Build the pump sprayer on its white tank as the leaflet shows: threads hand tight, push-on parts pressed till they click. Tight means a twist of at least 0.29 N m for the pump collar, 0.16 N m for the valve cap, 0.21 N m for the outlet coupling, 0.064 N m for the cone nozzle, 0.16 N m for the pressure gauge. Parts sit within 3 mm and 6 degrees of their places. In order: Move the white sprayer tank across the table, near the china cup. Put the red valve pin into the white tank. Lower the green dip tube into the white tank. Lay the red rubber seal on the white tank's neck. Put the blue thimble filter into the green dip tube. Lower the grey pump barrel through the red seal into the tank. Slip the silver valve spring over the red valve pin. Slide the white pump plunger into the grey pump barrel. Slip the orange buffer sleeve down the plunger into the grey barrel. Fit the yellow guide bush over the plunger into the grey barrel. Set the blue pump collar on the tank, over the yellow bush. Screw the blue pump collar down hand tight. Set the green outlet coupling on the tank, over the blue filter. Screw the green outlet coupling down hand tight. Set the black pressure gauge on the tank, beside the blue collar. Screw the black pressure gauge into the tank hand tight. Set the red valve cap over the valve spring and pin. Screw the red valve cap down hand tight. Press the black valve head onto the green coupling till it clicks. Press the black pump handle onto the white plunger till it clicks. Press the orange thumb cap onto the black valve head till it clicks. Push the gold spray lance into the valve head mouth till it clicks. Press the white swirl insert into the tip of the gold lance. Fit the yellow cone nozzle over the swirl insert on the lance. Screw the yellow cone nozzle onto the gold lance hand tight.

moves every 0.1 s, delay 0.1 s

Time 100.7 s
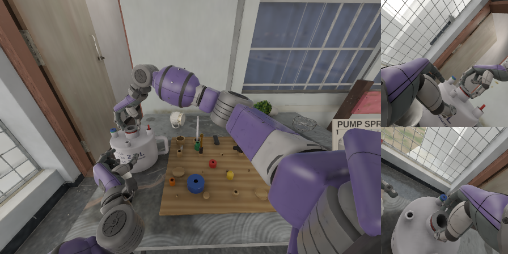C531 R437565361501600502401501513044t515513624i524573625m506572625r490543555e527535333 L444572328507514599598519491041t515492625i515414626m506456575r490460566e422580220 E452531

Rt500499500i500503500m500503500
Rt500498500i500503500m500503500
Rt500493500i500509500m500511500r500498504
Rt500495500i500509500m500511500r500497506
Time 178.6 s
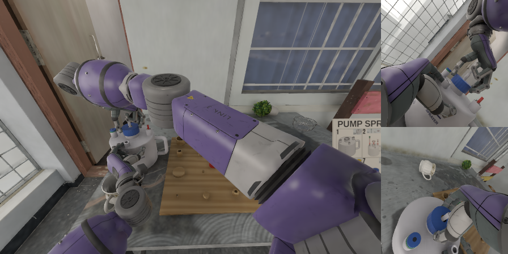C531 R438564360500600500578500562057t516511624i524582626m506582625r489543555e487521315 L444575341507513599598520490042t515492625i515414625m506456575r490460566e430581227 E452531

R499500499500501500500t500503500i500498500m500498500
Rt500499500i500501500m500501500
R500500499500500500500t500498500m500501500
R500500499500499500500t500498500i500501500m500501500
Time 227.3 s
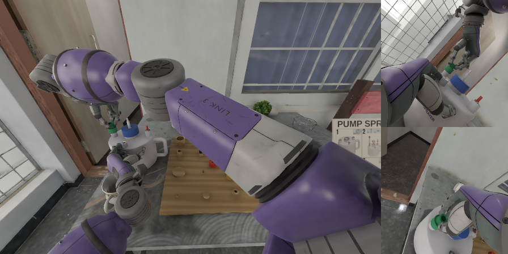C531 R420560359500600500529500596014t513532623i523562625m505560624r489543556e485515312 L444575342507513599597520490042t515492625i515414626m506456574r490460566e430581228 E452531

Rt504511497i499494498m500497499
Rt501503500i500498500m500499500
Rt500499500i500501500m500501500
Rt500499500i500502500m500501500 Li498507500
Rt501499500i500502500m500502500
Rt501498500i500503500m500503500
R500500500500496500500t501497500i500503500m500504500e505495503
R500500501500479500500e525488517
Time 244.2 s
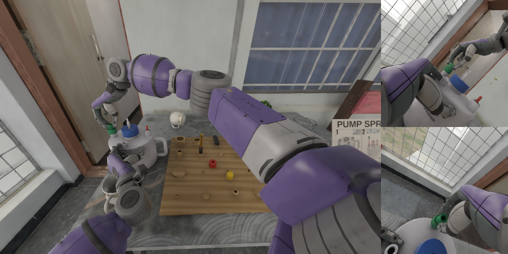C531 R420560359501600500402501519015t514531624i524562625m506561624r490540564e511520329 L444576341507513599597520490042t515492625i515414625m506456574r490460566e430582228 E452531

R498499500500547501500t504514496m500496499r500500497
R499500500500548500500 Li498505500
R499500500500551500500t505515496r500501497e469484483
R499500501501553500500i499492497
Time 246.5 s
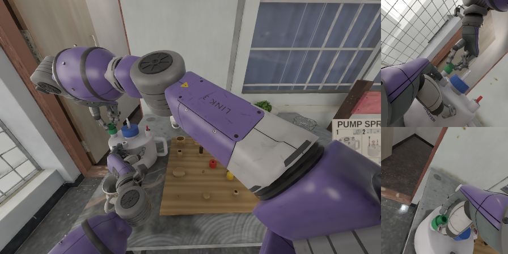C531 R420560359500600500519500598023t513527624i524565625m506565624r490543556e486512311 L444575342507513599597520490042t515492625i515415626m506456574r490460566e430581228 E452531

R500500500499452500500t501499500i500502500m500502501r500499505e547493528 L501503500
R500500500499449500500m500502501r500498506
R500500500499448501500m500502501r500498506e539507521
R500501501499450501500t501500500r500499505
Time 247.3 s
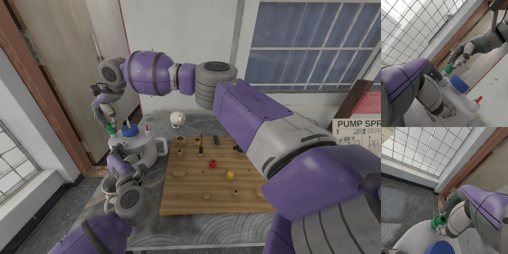C531 R420560358501600500405501531027t515526624i524568625m506568625r490540566e513516328 L444575341507513599597520490041t515492625i515415625m506456574r490460566e430581228 E452531

R500501500499463500500 Li498505500
R500501500500471500500
R500501500500485500500
Li498504500
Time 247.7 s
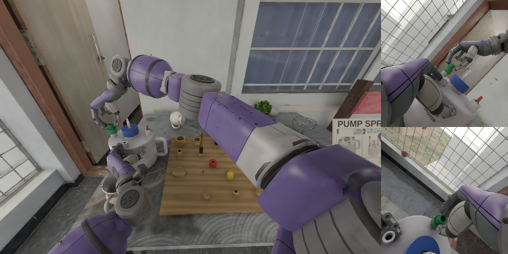C531 R420560358500600500402500482027t515526624i524568625m506568625r490540566e503523325 L444575341507513599597520490041t515492625i515416625m506456574r490460566e430581228 E452531

R500501501500500500500
hold
Rt500504500i500497500m500496500
R500500500m500495500
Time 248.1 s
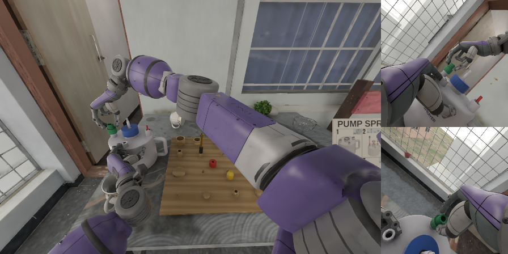C531 R419560359500600500402500482026t515526624i524567625m506567625r490540566e502523325 L444575341507513599597520490042t515492625i515415625m506456574r490460566e430581228 E452531

Rt500504500i500497500m500495500
Rt500499500i500496500m500495500 Li497503500
Rm500497500
Ri500496500
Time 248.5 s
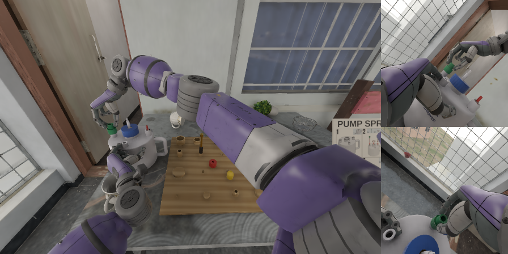C531 R420560358500600500402500482019t515528624i524563625m506561625r490540566e502523325 L444575341507513599597520490042t515492625i515415625m506456574r490460566e430581228 E452531

R500500501500505500500t501505499i499500500m500499499e506494503
R500500501500517500500t501512498i499498499m500496498r500500498e520492508
R500500501500529500500t502518495i499495498m500493497r500500497
R500500500500538500500i499493497m500493497
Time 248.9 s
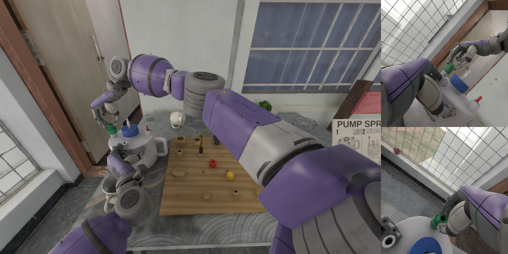C531 R420560359501600500400501500015t515530624i523562625m506560624r490540565e506521327 L444575341507513599597520490042t515492625i515415626m506456574r490460566e430582228 E452531

R499500500500542500500i499492497m500493497r500500497
R499500500500545501500i499493498r500500497e504476496
R499500500500546501500 Li498503500
R499500500500548500500r500501497
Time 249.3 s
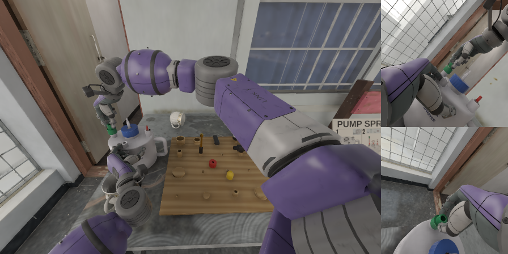C531 R420560359500600500420500560014t514531624i524561624m507559624r490540561e513514328 L444575341507513599597520490042t515492625i515415626m506456574r490460566e430581228 E452531

R498500500500552500500
R498500500500553500500e458492477
R498500500500553499500t505516495r500501498
R499500500500549499500
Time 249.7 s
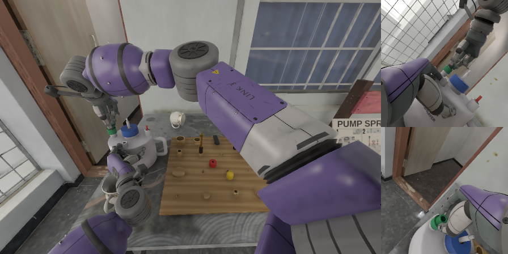C531 R420560359500600499494501600014t513531624i524560624m507559624r490542558e495508318 L444575341507513599597520490042t515492625i515414626m506456574r490460566e430581228 E452531

R499500500501540499500 Li498504499
R499500500500525499500m499493497r500501499
R499500499500511500500
R500500499500503500500 Li499505500
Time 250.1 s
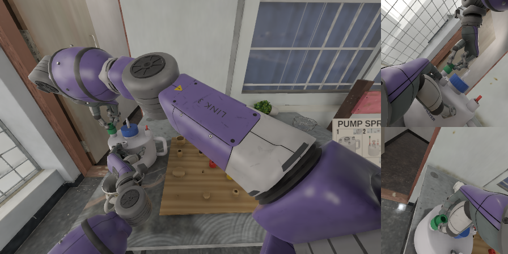C531 R420560359500600500533500594014t513531624i524560624m506559624r490543556e483513309 L444575342507513599597520490043t515492625i515413625m506456574r490460566e430581228 E452531

Li499506500
Rt506515496
Rt503507498i499497499m500497499
Rt499500500i499500500m500501500 Li498507500
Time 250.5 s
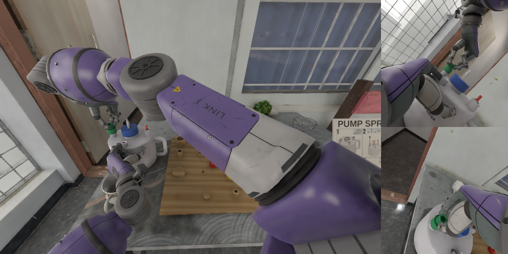C531 R420560358500600500534500594014t514531624i524561625m506559624r490543556e483513309 L444575341507513599597520490043t515492625i515413625m506456574r490460566e430581228 E452531

Rt499499500i500501500
Rt500499500i500502500m500502500
Rt501498500i500502500m500502500 Li498507500
Rt501497500i500503500m500503500
R500501501500492500500t500497500m500503500
R500501501500479500500t500499500i500503500m500505500r500499503e526485518
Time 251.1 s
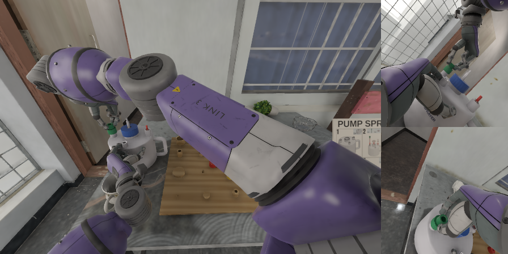C531 R420560358500600500534500594020t513528624i523564625m506562625r490543556e482513308 L444575341507513599597520490042t515492625i515414625m506456574r490460566e430581228 E452531

R501500501500465500500t501499500r500498506
R501500500499454500500i500502500r500497507
R500500500499449500500m500502501r500498506
R500500501499446501500e543503524
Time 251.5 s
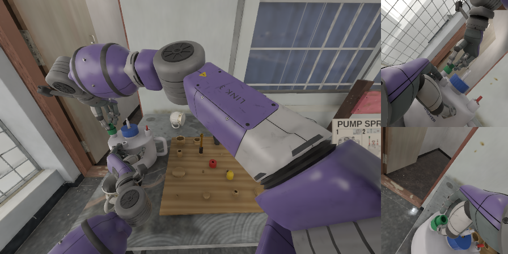C531 R420561358501600500486500599026t514526624i523567625m506567625r490541562e497508319 L444575341507513599597520490042t515492625i515415625m506456574r490460566e430581228 E452531

R500500501499448501500r500500502
R500500501499452501500i500501501
R500501501499454500500r500500501
R500501501500454501500
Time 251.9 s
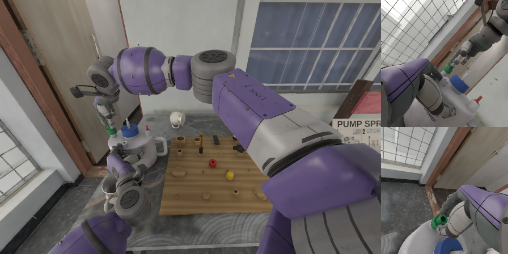C531 R419560358501600500421501561027t514526624i523568625m506568626r490540565e512512327 L444575341507513599597520490042t515492625i515415625m506456574r490460566e430581228 E452531

R500500501500456501500 Li498505500
R500501501499461500500
R500502501499467500500
R500502501500480500500
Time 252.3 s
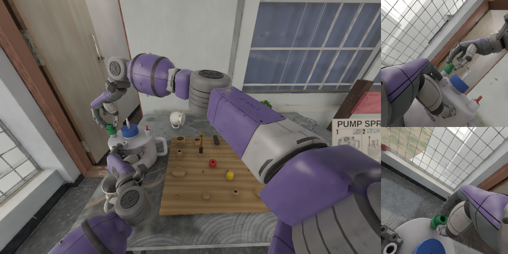C531 R419560358500600500400500500028t514526624i523568626m506568626r490540566e508521327 L444575341507513599597520490042t515492625i515415626m506456574r490460566e430582228 E452531

R500501500
R500500500500499500500
hold
Rt501501501i500496500m500497500 Li498504499
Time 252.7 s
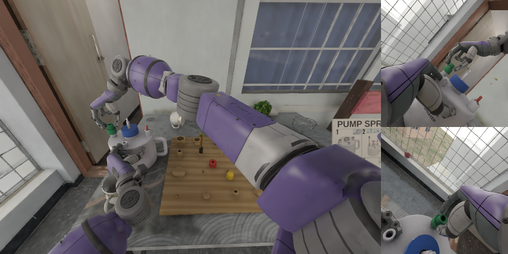C531 R419560358500600500402500482028t514526624i523568626m506568626r490540566e502523325 L444575341507513599597520490042t515492625i515415626m506456574r490460566e430582228 E452531

R500500500t501504501i500494500m500495500
R499500499i500493500m500494500
Rt500506500m500495500
Rt500503499i500497499m500498499
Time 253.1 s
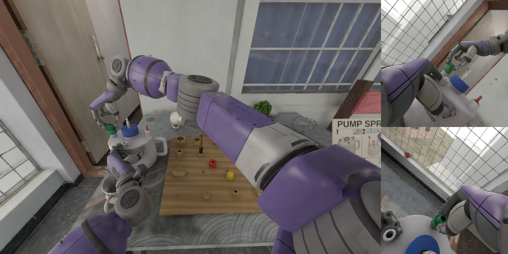C531 R419560358500600500402500482019t515529625i524562626m506563626r490540566e502523325 L444575341507513599597520490042t515492625i515415625m506456574r490460566e430582228 E452531

Rt501509497i500496498m500497498r500500499
R500500500500502500500t501515495i499493497m500495497r500500497
R500500500500512500500t502518494i499492497m500494497 Li498504500
R499499500500525500500m500494498r500500497
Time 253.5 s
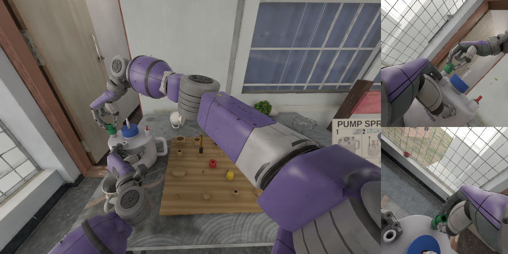C531 R419561358501600500401501490014t514531624i524560625m506560624r490540563e505523326 L444575341507513599597520490042t515492625i515415625m506456574r490460566e430581228 E452531

R499499500500536500500t503516495r500500497
R499500500500542500500
R499500500500546501500r500500497 Li498505501
R499500500500548501500e496476493
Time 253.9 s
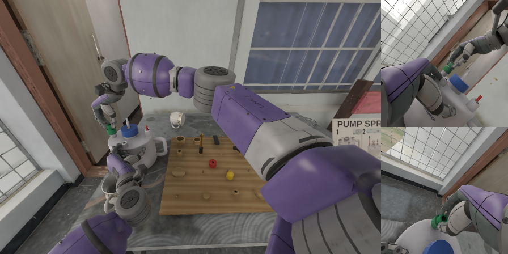C531 R419561358501600500408501540014t514531624i524560625m506560624r490540561e512519329 L444575341507513599597520490042t515492625i515414625m506456574r490460566e430582228 E452531

R499500500500550500500i498493498r500501497
R499500500500552499500
R499500500500553499500
R499500501501553499500t504516495r500501499 Li498505499
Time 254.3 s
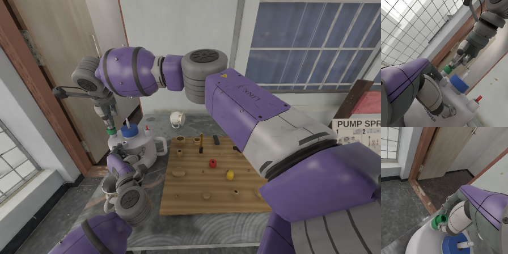C531 R419561358500600499461501592014t514531624i524560625m506561625r490541557e506511324 L444575341507513599597520490042t515492625i515415626m506456574r490460566e430582228 E452531

R499500500501550499500e450503468
R500500500500542500500 Li498505499
R500500500500529500500t505516495m499493497r500501499
R500500500500515499500
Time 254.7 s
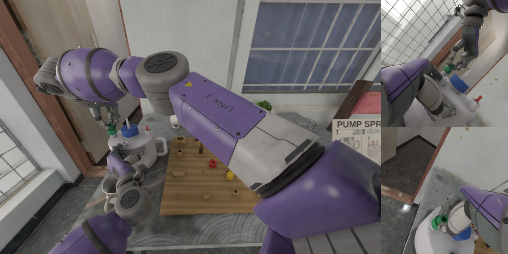C531 R419561358499600500530500595014t514531624i524560625m506561625r490542556e484514310 L444576342507513599597520490042t515492625i515414625m506456574r490460566e430582228 E452531

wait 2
Rt504513496i499494498m500495497
Rt501505499i500498499m500498499
Rt500499500i500501500m500501500
Rt500499500i500501500m500501500
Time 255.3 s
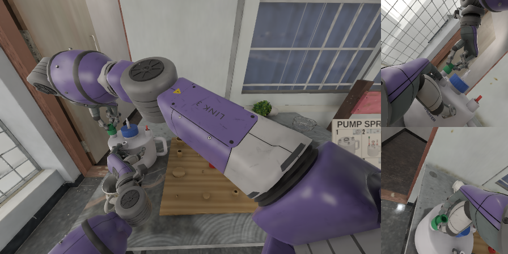C531 R419561358500600500534500594015t514530624i524560625m505561624r490543556e482515309 L444576342507513599597520490042t515492625i515414625m506456574r490460566e430582228 E452531

R500500499t500499500i500502500m500502500
R500500499500497500500t500498500i500503500m500503500
R500500500500483500500t500496500i500505500m500505500r500500501
R500501501499467500500t501497500i500505500m500505500r500499505
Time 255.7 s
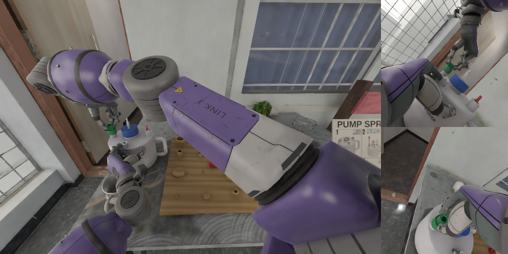C531 R419561358500600500529500596020t514528624i524563625m505564625r490543556e483514309 L444576342507513599597520490042t515492625i515414625m506456574r490460566e430582228 E452531

R501500501499455500500m501503501e547489531
R501500500499449500500m501502501r500499505
R500500500499446500500r500499505
R500501501499445501500r500499505e537509520
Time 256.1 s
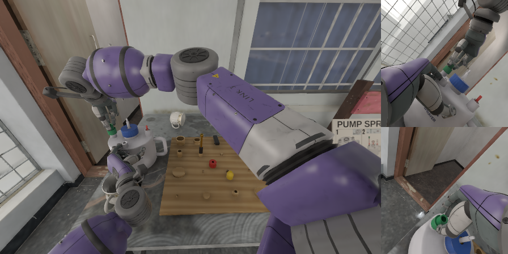C531 R419561358501600500461501592027t515526624i524568625m506568625r490541562e501510322 L444576341507513599597520490042t515492625i515414625m506456574r490460566e430582228 E452531

R500501501499450501500
R500500501500457501500
R500500501500473501500
R500500502500490501500
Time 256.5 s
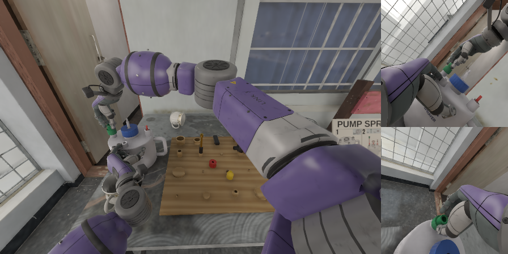C531 R419561358501600500411500546027t515526624i524568625m506568625r490540566e513516328 L444575341507513599597520490042t515492625i515415625m506456574r490460566e430581228 E452531

R500500501
hold
Rt500502500i500499500m500497500
Rt500505500i500496500m500495500
Rm500495500
